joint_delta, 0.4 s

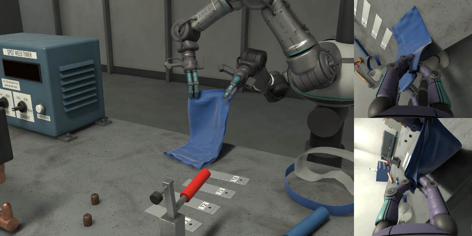R joints 53 -21 117 96 -138 -63 158, 213 266 1001, 6 91 -42, 46 -40 -79, 0, tips 0 -4 98, 8 3 99, -8 3 98. L joints 153 11 -5 97 -28 -72 135, 294 302 1002, -30 28 -91, 58 -70 -41, 0, tips 0 4 97, 8 -3 98, -8 -3 98. Torso joints 288. Camera -191 1132 1272, 51 -79 -33, -84 -54 -2

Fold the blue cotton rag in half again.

R653493480487568506469500t500519489i500484491m500487493 L598559433488545445515500t500483490i500514492m500514492
